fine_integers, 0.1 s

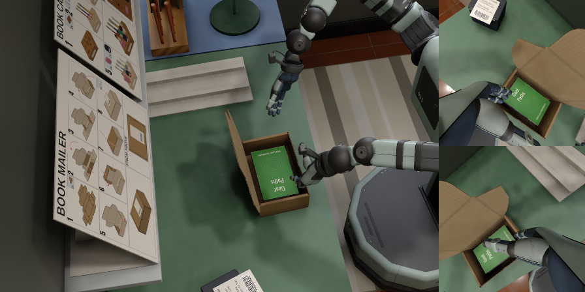R 533 -92 228, 21 87 -44, 31 -49 -82, 57, tips 55 31 98, 19 98 100, 4 102 103, -12 105 96. L 534 93 227, 16 -88 -45, -34 -48 81, 81, tips 13 11 103, 17 -89 104, 3 -90 105, -11 -91 102. Base. Camera 833 936 1653, -6 -55 -83, -98 21 -7
53347,-9243,22758,-20418,-2031,-4150,5663,5522,3065,9849,1881,9768,10042,356,10207,10336,-1207,10501,9560,53378,9286,22749,20464,-2559,3844,8060,1256,1077,10315,1734,-8887,10407,333,-8966,10497,-1071,-9056,10203,0,0,0

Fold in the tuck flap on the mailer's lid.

53345,-9243,22760,-20418,-2030,-4152,8060,1578,-995,10348,1743,8966,10411,352,8980,10547,-1071,9317,10098,53379,9288,22747,20463,-2565,3853,8060,1233,1076,10333,1722,-8924,10485,329,-8945,10485,-1077,-9035,10210,5,-18,-1
